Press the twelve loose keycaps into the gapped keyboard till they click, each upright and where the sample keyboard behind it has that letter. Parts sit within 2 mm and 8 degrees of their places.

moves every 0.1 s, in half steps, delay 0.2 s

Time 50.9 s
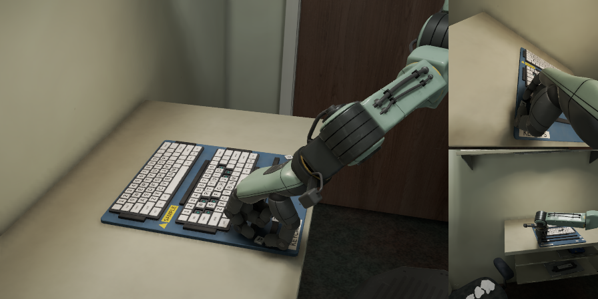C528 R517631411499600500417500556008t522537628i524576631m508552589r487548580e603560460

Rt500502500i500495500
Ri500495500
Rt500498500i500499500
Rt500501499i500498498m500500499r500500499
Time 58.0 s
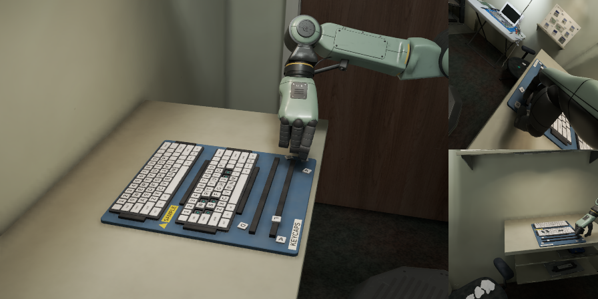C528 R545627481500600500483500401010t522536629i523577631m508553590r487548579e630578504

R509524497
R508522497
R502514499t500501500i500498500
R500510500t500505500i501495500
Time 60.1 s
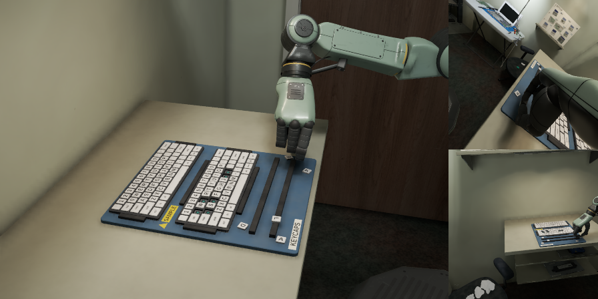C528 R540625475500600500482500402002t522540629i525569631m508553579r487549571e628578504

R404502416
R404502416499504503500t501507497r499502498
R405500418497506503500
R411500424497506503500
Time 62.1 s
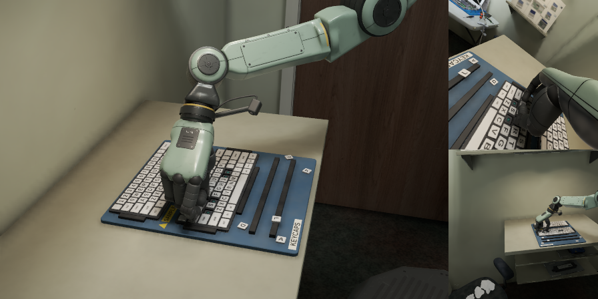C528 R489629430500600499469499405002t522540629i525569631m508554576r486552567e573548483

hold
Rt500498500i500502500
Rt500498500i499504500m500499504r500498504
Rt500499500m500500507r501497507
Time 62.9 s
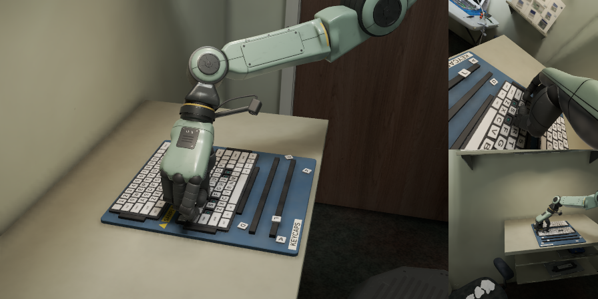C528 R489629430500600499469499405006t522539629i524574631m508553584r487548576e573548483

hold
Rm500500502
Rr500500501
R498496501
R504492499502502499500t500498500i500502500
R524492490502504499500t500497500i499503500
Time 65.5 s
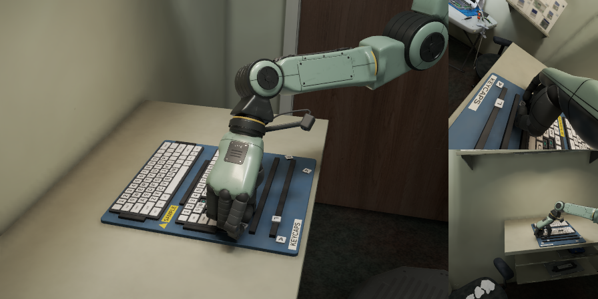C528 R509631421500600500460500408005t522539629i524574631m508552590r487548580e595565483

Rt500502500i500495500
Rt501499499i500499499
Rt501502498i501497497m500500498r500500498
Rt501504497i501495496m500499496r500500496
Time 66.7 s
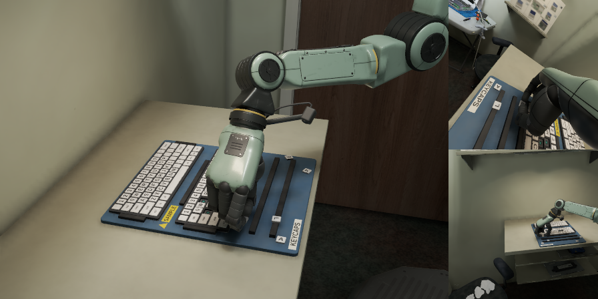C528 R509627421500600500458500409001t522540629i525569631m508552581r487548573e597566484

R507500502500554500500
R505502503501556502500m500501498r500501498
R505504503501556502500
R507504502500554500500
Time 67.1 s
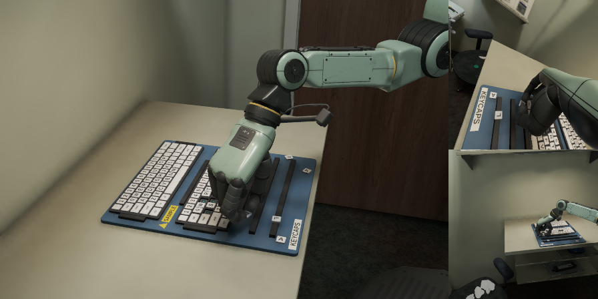C528 R510625421501600500430500429001t522540629i525569631m508552578r487549570e605570484

R508502504500554500500m500501499r499502499
R508502504501556502500
R508504504502558499500
R507502502502560499500
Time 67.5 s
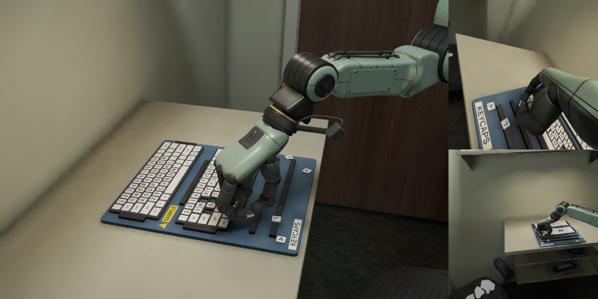C528 R512625422500600499407500464002t522540629i525569631m508553576r487551568e611572483

R507502502502560499500
R507502502502562499500
R507502502502568499500
R508502504502572499500
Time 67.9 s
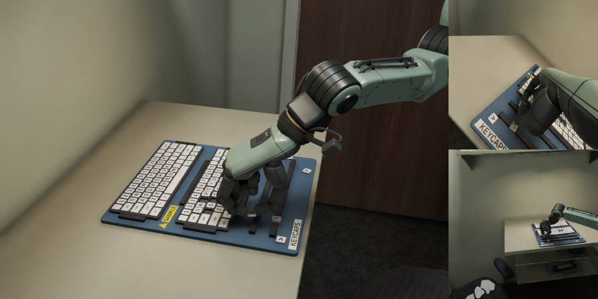C528 R513625423500600499401500515002t522540629i525569631m508554576r486552567e611570476

R508502504502576499500
R509504503502576499500
R509508503501570497500
R508512504501558497500
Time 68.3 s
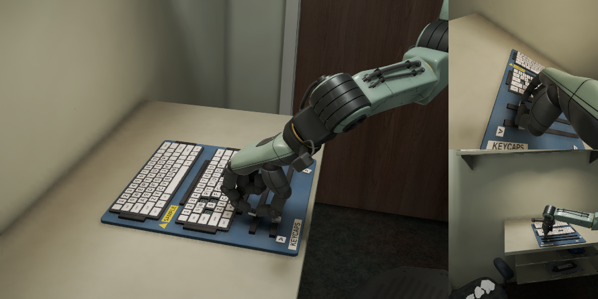C528 R515625424499600499419500559002t522540629i525569631m508554576r486552567e605565468

R505516503501540497500
R503516501499522498500
R503512501499510498500
R503510501
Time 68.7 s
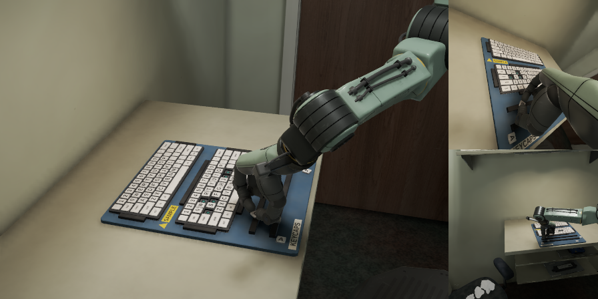C528 R516627425499600500452500588002t522540629i525569631m508554576r486552567e597556458

hold
Rt500504498i500497498
Rt500501500i500499500
Rt500499500i500501500
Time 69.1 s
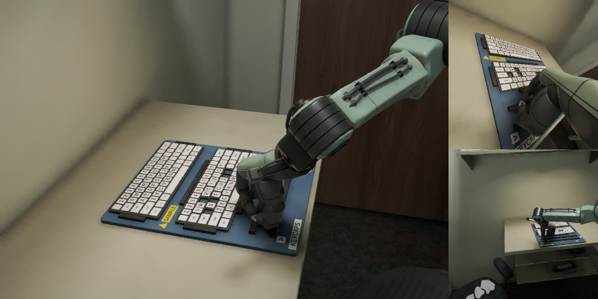C528 R517629425500600500456500590002t522540629i525569631m508554576r486552567e595554457

hold
Rt500498500i500502500
Rt500496500i499505500m500499505r500498504
Rt500494500i499508499m500499507r501497508
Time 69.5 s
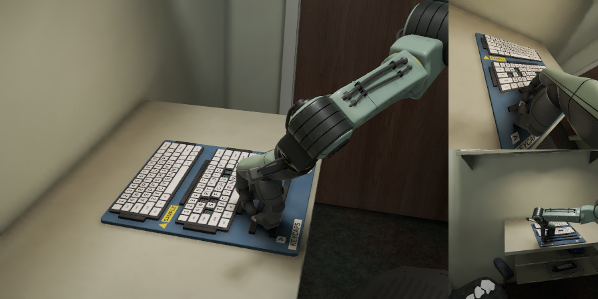C528 R517629425500600500456500590003t522539629i525569631m508554576r486552567e595554457

Rt500496500m500500507r501497508
Rt500499500m500500507r500499507
Ri499501500m500500507r500500505
R500500500r500500503
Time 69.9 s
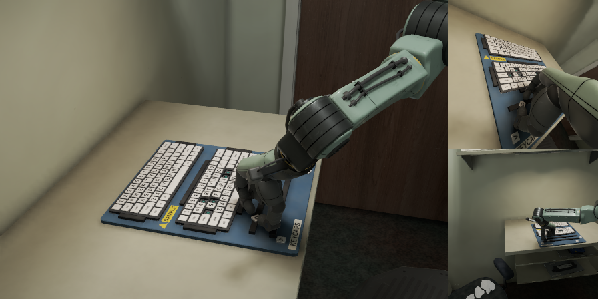C528 R517629425500600500456500590011t522534629i524577630m508553582r487549575e595554457

R500494500
R500490500
R500494500
hold
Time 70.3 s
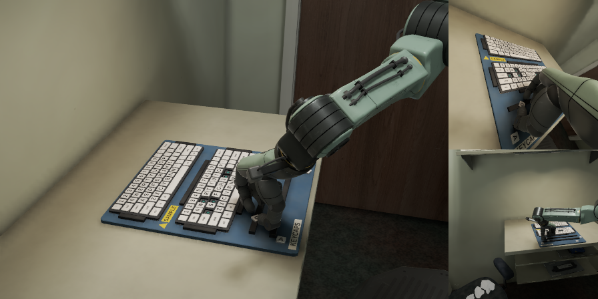C528 R517628425500600500456500590011t522535629i523578630m508553589r487549579e595555457

hold
R497494499500484500500
R497486499500466500500t500503499i500498499r500500499
R501490502500448500500t500501500i500499500r500500501
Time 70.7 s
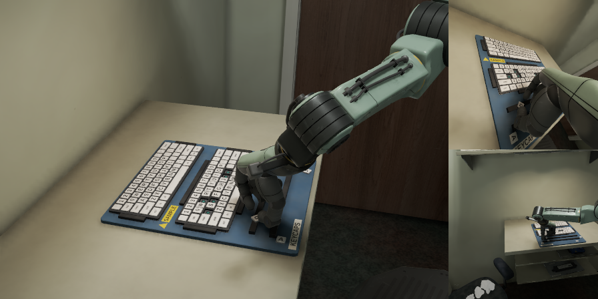C528 R516627425500600500454500589011t522535629i523578630m508553589r487549579e596556458

R500498500500432500500t500501500i500499500r500499500
R500502500501426502500t500503499i500497499m500500498r500500498
R497504499499426503500t500499500i500500501m499500501r500500501
R497504499498428501500t500499500r500500501
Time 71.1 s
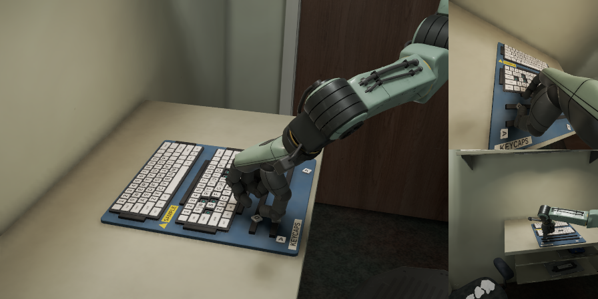C528 R516625424501600500425500567009t522536629i523577630m508553589r487548580e604564466

R498502501498432501500i500501501
R500502500498434501500
R499504498498436501500
R497504499498440501500
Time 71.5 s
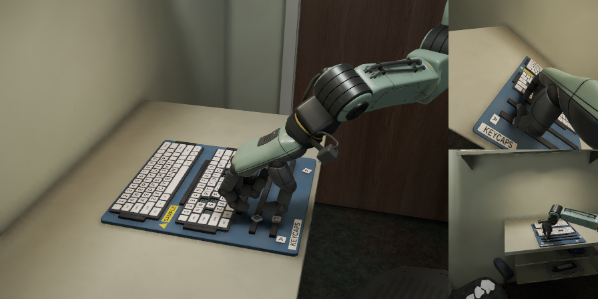C528 R516625424500600501402500518010t522536628i524577631m507553590r487548580e612571478

R497504499498442501500
R497502499498442501500
R498502501497444499500
R497502499499444498500
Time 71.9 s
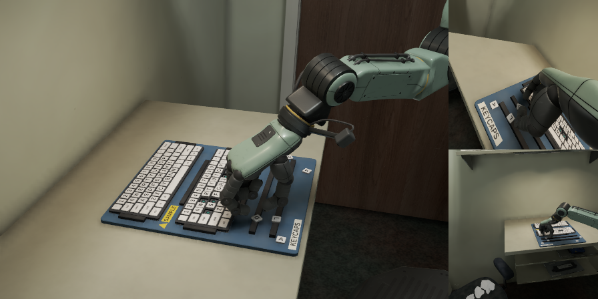C528 R515625424500600501404500471010t522536628i524576631m507553590r487548580e615573484

R497504499500444500500
R497504499498444501500
R497502499499442498500
R500502500499440498500
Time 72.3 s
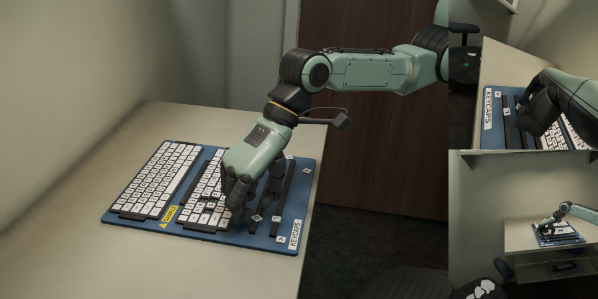C528 R515625424500600501425500434010t522536628i524576631m507553590r487548580e611572487

R498502501499436498500
R498502501499434498500
R497500499499430498500
R497502499500428500500
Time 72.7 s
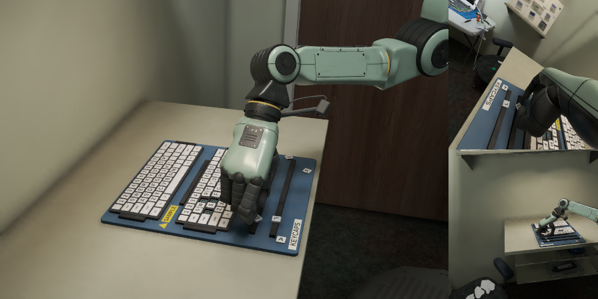C528 R515625423500600500463500407010t522536628i524576631m507553590r487548580e601568486

R497502499500432500500
R497502499501440497500
R500500500501456497500
R500500500502472499500
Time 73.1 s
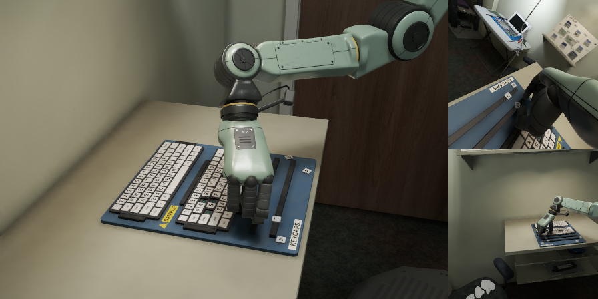C528 R514625423499600499515500401010t522536628i524576631m507553590r487548580e585558482

hold
R500500500500498500500
hold
hold
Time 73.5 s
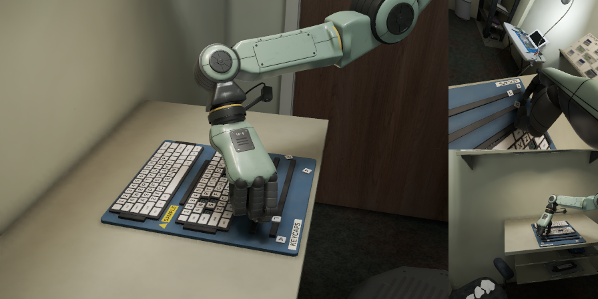C528 R514625423500600500538500407010t522536628i524576631m507553590r487548580e577550479

R507514502
R511522503
R509522503
R504516501t500501500i500498500
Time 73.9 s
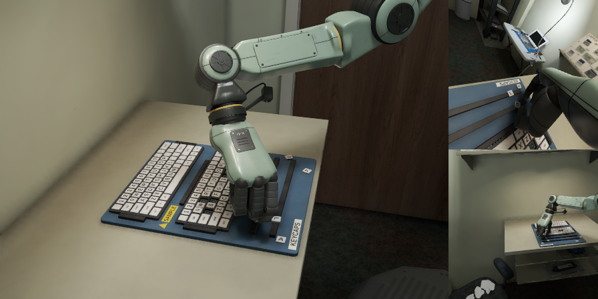C528 R515625423500600500538500407010t522536628i524576631m507553590r487548580e577551479

Rt500505500i500495500
R500504500i500495500
R498504501i500495499
Ri501494499
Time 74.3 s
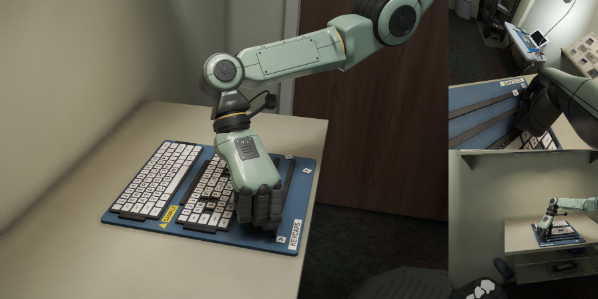C528 R516629423500600500538500407007t522537628i524575631m507553590r487548580e578552479

Ri501495500
Rt500498500i500499500
Rt500501499i500499499m500500499r500500499
Rt501504498i500497498m501500496r500500497
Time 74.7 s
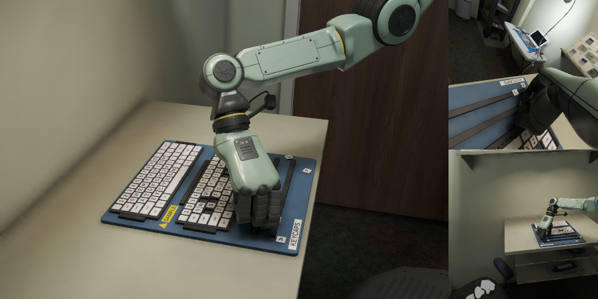C528 R516629423500600500538500407002t522540629i525569631m507553590r487548580e578551479

R500500500t501507497i501494497r500500496
R500494500m500500496
R499488503500502500500m500500496r500500496
R487486511500514500500m500500496
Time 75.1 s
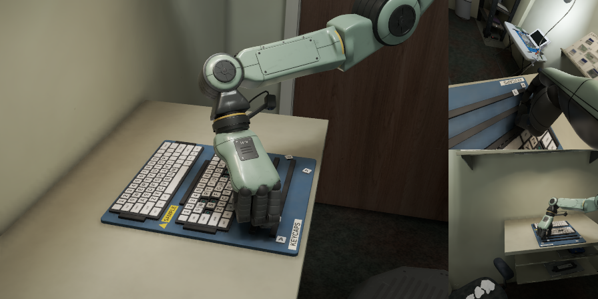C528 R516629423500600500538500407002t522540628i524569631m508553586r487548577e578552479

R472486522500528500500m500500496r500500497
R451490537500550500500m500500496r500501497
R435500551500570500500
R434506554500570500500m500500497r500501497
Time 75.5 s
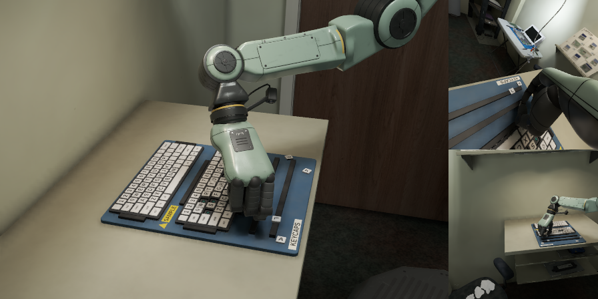C528 R511625427500600500522500403002t522540629i524569631m508553581r487548573e580555483

R442510547500562500500m500501497r500501497
R458516533501544502500
R477520518501526502500
R490514508501512502500m500500499r500502499
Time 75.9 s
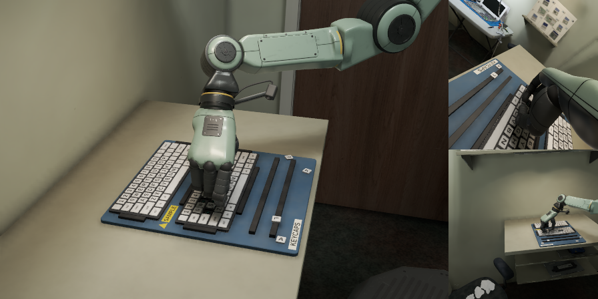C528 R499626437501600500477500403002t522540629i524569631m508553578r487550569e583558488

hold
hold
hold
R499506498500498500500
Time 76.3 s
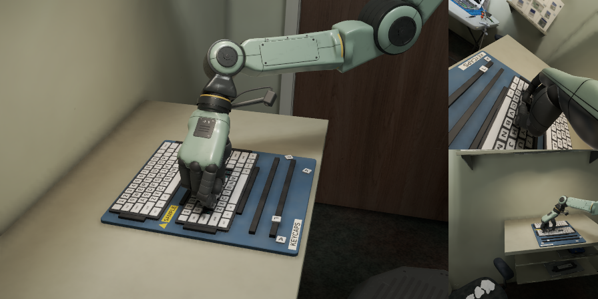C528 R496628439501600500466500406003t522540629i524569631m508554576r487552568e584559489

R499508498500496500500
R500506500
Rt501505498i501495498
Rt500502499i500498499
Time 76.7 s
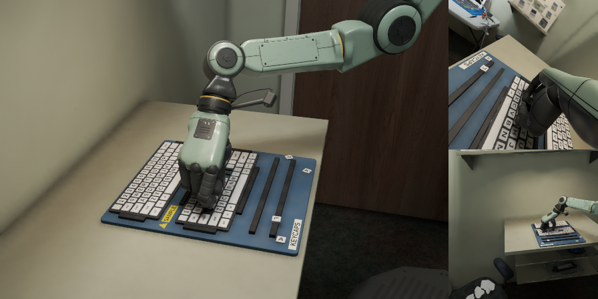C528 R496629439500600500467500406003t522540629i524569631m508554576r487552568e583558489

Rt500499500i500501500
hold
Rt500498500i500502500
Ri499504500m500499505r500498504
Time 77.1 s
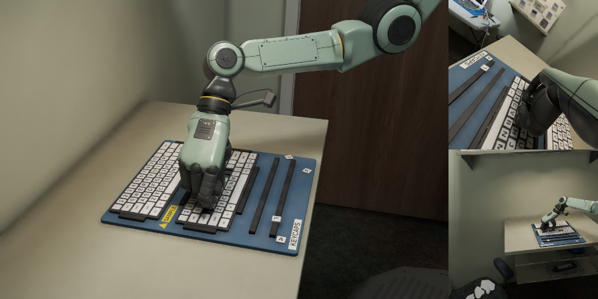C528 R496629439500600500468500405003t522539629i524569631m508554576r487552568e583558489

Rt500499500m500499507r500497507
Rt500501500m500500507r500497508
Ri500501500m500500507r500499507
Rm500500507r500500505
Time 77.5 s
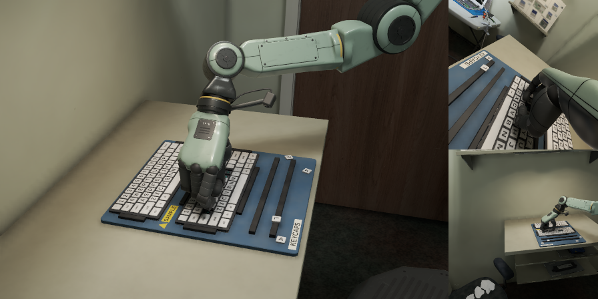C528 R496629439500600500468500405006t522538629i524573631m508553581r487549573e583558489

Rm500500503r500500503
Rm500500503r500500502
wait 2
R500496500
R501490497500502500500t500498500i500502500
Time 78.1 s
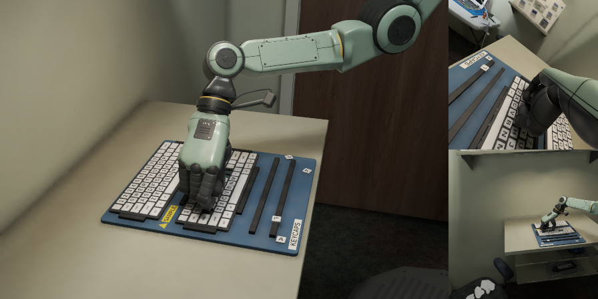C528 R496629439500600500468500405005t522539629i524574631m508552589r487549579e583558489

R509484491500512500500t500496500i499504500
R523482482500526500500
R537490471500538500500
R542498463500548500500
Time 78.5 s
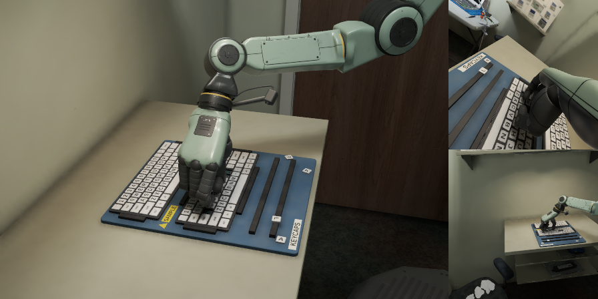C528 R497627438500600500464500407008t522537628i524575631m508552589r487549580e586560489

R544502462500550500500
R542504463501548502500
R540504463501548502500
R541502465500548500500
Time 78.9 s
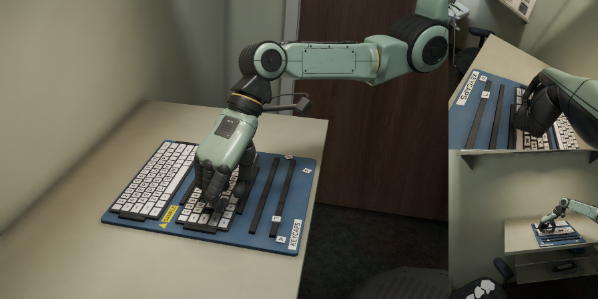C528 R505625431501600500435500424011t522535628i523578631m508552590r487549580e601569487

R541502465500546500500
R540504463500546500500
R540504463500548500500
R540506463500548500500
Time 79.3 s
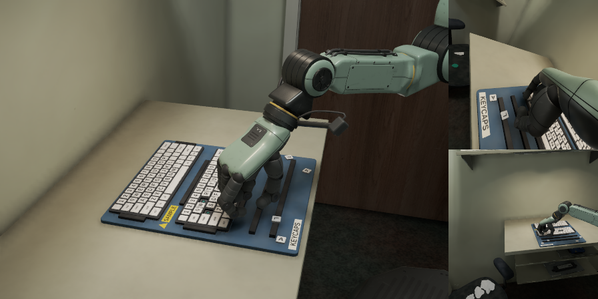C528 R514625423500600500412500452011t522535628i523578631m508552590r487549580e613573485

R539506466500546500500
R528508476500534500500
R516510486500520500500
R506508494
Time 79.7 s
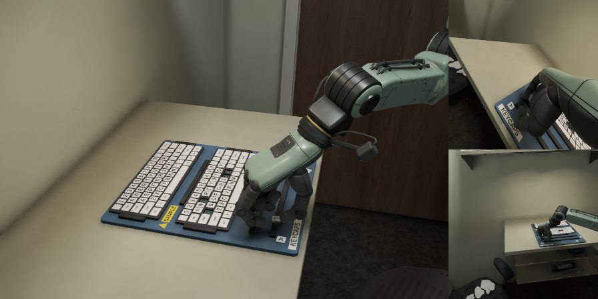C528 R523626415500600500401500487011t522535628i523578631m508552590r487549580e617573481

R502504499500502500500
R500502500
hold
R499504498
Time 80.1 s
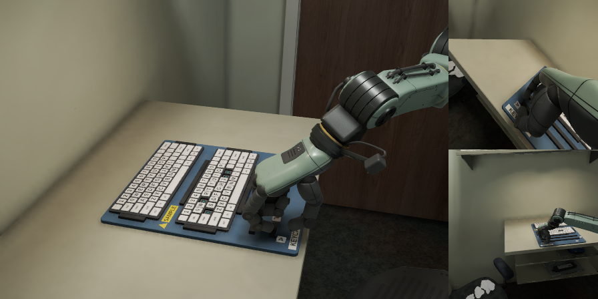C528 R526627413499600500400499496011t522535628i523578631m508552590r487549580e618573479

R500514494499500498500
R499522490
R499520492
R501514497t500502500i500498500
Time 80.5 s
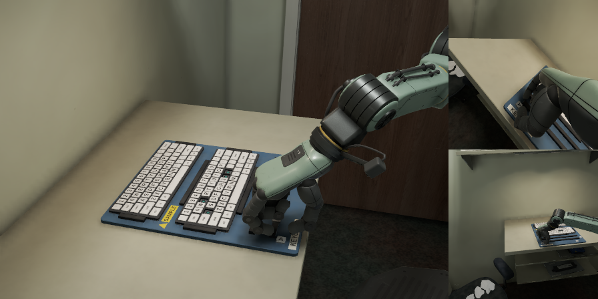C528 R526628412500600500400500496011t522535628i523578631m508552590r487549580e617573478

R500508500t500505500i501495500
R501506502i501495500
Ri501495500
R500502500i500495500
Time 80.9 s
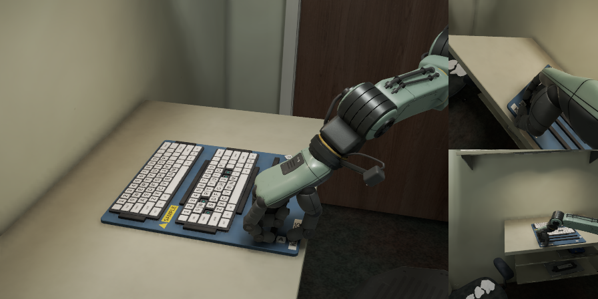C528 R525631412500600500400500496006t522538628i524575631m508552590r487549580e617572478

Ri500495500
Rt500501500i500495500
Rt500499500i500499499
Rt501502499i501498498m500500499r500500499
